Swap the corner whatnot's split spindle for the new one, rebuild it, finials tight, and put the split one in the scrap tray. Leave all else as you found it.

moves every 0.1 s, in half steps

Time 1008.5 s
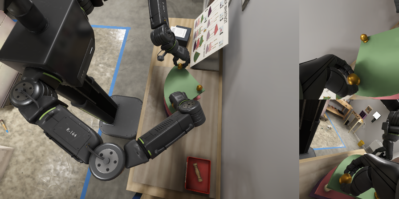C570 R518670304501600500467500595021t512521604i520554605m505556605r491534555l482533550e465613246 L528670357500600499401500517023t512481605i520444606m506446606r492466555l482467550e489604433

R496498501500506500500t501512497r500500497l501500498 L496498501500508500500t501487497i499510498m499505498l501500498
R497498503500544500500i499492498l501501498 L498500499500546500500r500500497
R497498503500588500500r500500498e459480449 L498500499500590500500t501492498i499508498m500503499l501500498
R497498505500618500500r500500498l500500498 L498500499500618500500r500500498
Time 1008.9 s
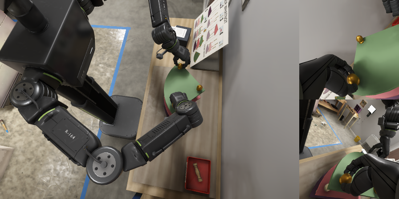C570 R518670304501600499485501599020t512522604i521554605m505555605r491534552l482533547e462613243 L528670356499600500406499535019t512478604i520446606m505447605r492466552l483467548e488603436

R497498505502626499500 L498500499500626500500t501491498r500500498l500500498e484464523
R499498504504622499500t502512497i498493498r500500498l500500498 L499498498498620499500t501490498i498509497m500504498r500500498l500500498
R501498504504614499500 L503498497498614499500t502489497i498510497m500505498r500500498
R501498504504610501500r500501498l500501498e487474489 L503498497495610497500r500500498l500500498e511518487
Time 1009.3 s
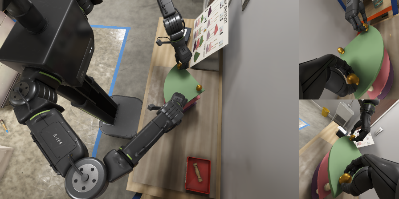C570 R518670304500600498551501586020t513522604i521554605m505555604r492534550l482533545e456604236 L528670356499600502449498586019t512478604i520446606m505446605r492466550l482467546e486599438

R500498506504614501500 L501498498498616499500r500499498
R499498504504626499500 L497498497496626499500l500499498
R501498504503638497500 L495498497496638501500e534560436
R503498503501648496500t505512497r500501499l500501499 L494498500494646502500
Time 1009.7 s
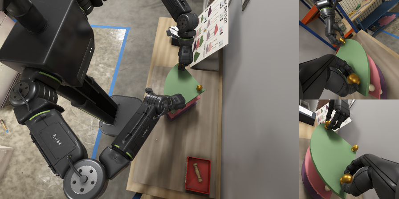C570 R518670305498600500593502537019t510523604i520553605m505556605r492534548l482534544e456605236 L528670356500600502513498599019t514478604i520446606m505448604r492466548l482466544e489606434

R502498501501624496500e550518550 L494496500494622502500t499489497m500503499r500499499l500499499
Rt505511497 L496496501497578503500
R498496501499508498500t502506499i499497499m500498499e508484508 L497498503498508501500t500495499i499504499m500501500
R496498499498440499500t499501500i500501500m500501500r500499501l500499501e476478475 L495498505500438500500t501500500i500499500m500500499r500501501l500501501e480486547
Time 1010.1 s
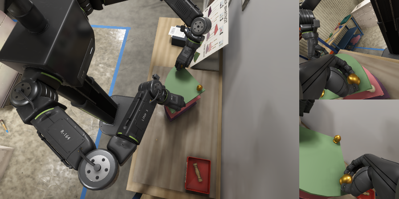C570 R518670305501600501599500488020t511522604i520553605m505555604r492535548l482535543e461607241 L528670356500600499559501580020t513479604i520446606m505447605r492465547l482465543e493611424

R493498498498390501500t499500500m500502500 L496498507502388499500t501501500i500498500m500499500
R491500498498362501500t499499500i500502500m500502500e464452469 L496498507502362499500t501502500i500498500m500499500e461450582
R495498497500362500500t499498500i500502500m500502500e479450483 L497498505500360500500t501502500i500498500m500499500
R501496496501374498500t500496500i500503500m500503500 L497496503496372499500t500504500i500498500m500499499
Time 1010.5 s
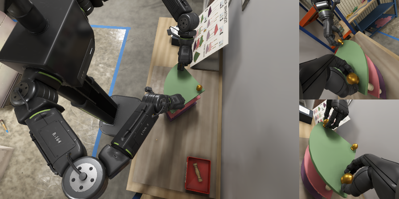C570 R517671305498600499586502551025t511521604i520556606m505559605r492534549l481534544e456601236 L528670357500600503498497600025t514480604i521442606m505444605r492466549l482466544e488604436

R505492496503388495500t501493500i500510500m500508500r500500502l501499502e498518499 L494496502496386499500t500508500i499491499m500491499r500500502l500500501e486442516
R505494496503390497500i500511499m501509500r500498503l501499503e507564502 L492496500496390501500t499506500i499491498m500490499r500502503l501501502e488486518
R500496500504386499500t502496500i500507499m500505500r500500505 L491496498496386501500t499503500m500491500r500500505l501501504e496522509
R498498501502376499500t501502500i500497500m500496500 L497496497498376499500t499496501i500503500m500501501e507536496
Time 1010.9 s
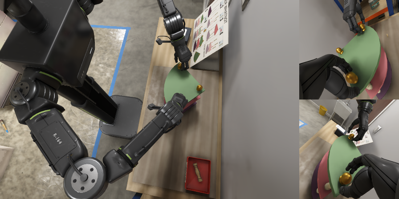C570 R518670304500600498540502591040t512514604i520566605m505567605r492533552l482533546e456606236 L527671357498600502440497580040t513487604i520433605m505434604r492467551l482467546e485599439

R497498503504366499500t501503500r500501503l500500501 L504496499496366495500m500505501r500500502
R497496503504374499500t501506500i500497500m500497500r500500503l500500503 L504494499498374494500t500495500i500504500m500503500r500500503l500500503
R497496503504410499500i500495500m500496500r500500502 L504494499498410494500t500494500i500505500m500505500e525518458
Rt500504500i500495500m500496500 L500496500499450496500t500494500i500505500m500505500
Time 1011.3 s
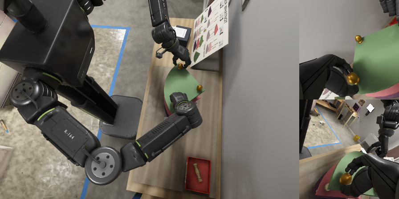C570 R518670304500600500480500598031t513518604i520562605m505562605r492534555l482533548e464613245 L527670357499600500405499531032t513482605i520438605m505438605r492467555l482468549e488604434

R496498501t500503500
R496498501498494501500t500503500i500495500m500496500 Lt500500499i500505500m500505500
R496498501t500504500i500495500m500496500 L496498499t500500499i500505500m500505500
Rt500499500i500495500m500496500 Li500501500m500505500
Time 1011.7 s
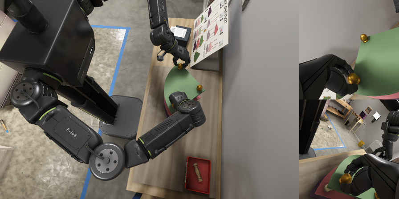C570 R518670304500600500467500594022t513521605i520555606m505557605r492534556l482533550e465614247 L527670357500600499401500517023t513479604i520443606m505444605r492466556l482468550e489604433

Ri499499500m500495500 Li500501500m500501500
Rt500504499i499498499m500499500 Lt500495499i499503499m500502499r500500499l500500499
R496500499499504498500t501510498i499496499m500499499r500500498l500500499 L496500499500502500500t501491498i499505498m500503498r500500497l500500498
R496500501499538498500t501511498m500499499l501500498 L498500499500536500500t501493499i499505499l501500498
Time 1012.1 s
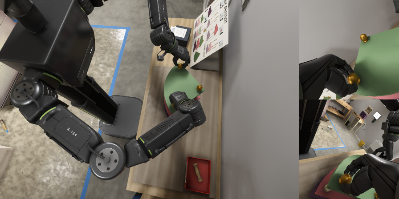C570 R518670304500600500467500594021t513521604i520555605m505556605r492534555l482533549e465613247 L528670357500600500401500517021t513478604i520443605m506445605r492466555l482468549e489604433

R497500503500582500500i499495499m500497499r500500497e461484451 L500500500501582502500t501493499l501500498e480484539
R497498503502614499500m500497499l501500498 L500500500501614502500r500500498l501500498
R497498505502624499500t501510498r500500498l500500498 L499500498500626500500i500505499r500500498
R499498504504622499500t501511497i499494498m500496498r500500498e464444462 L499500498498622499500t500492498i499506498m500504499r500500498l500500498e491482511
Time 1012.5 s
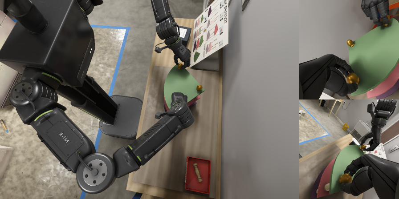C570 R518670304501600498517502599020t512522604i520554606m505555605r492534552l483533547e458610238 L527670357498600502422498563020t513477604i520443606m505445605r492466552l483468547e486601438

R499500504504616499500t501513497r500500498l500500498 L503498497495616497500t500491498i499507498m500505499r499500498l500500498e499488498
R499500504504610499500i499494498r500500498e486464487 L503498497495610497500m500506498r499500498e507530494
R497498505504614501500r500500498l500501498e491510490 L503498497496614499500t502491497r500500498l500499498
R500498506504624499500t503513497r500500498 L499498498496624499500t501490497m500505498r500499498
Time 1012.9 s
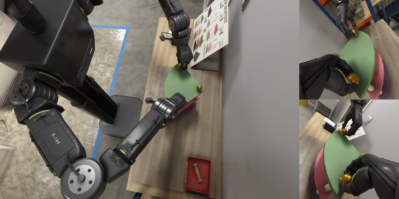C570 R518670305499600498571502570019t510523604i520553605m505556605r492534550l482533545e455603235 L528670356500600502474498596020t513477604i520444605m505446605r492467550l482467545e486603438

R503498503503636497500 L497498497496636501500
R505498503503646495500e544532544 L495498497496646501500e543542411
R505498503503630495500t506512497m500494499r500501499l500501499e553512554 L496498499496630501500
R501498502501590496500e544494546 L496496501496588501500t498490497m500503499r500499499l500499499
